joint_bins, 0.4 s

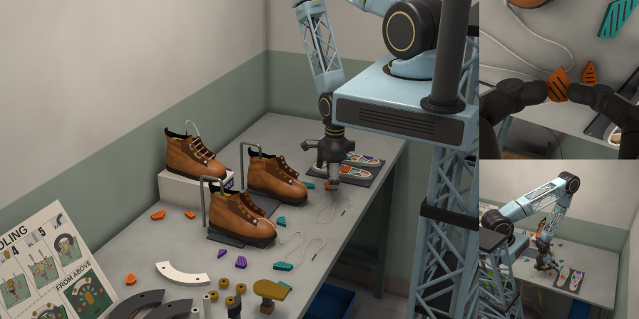R joints 27 69 2 141 5 -33 29, 328 -132 53, 3 -4 -100, 51 -86 5, 19, tips 0 -24 158, 30 112 167, 0 18 160, -30 113 167. Torso joints 793. Camera -323 1329 945, 51 -74 -45, -83 -55 -3

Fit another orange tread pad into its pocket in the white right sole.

153 118 107 108 75 157 91 24 128 128 128 128 128 128 128 128 128 128 128 128 128
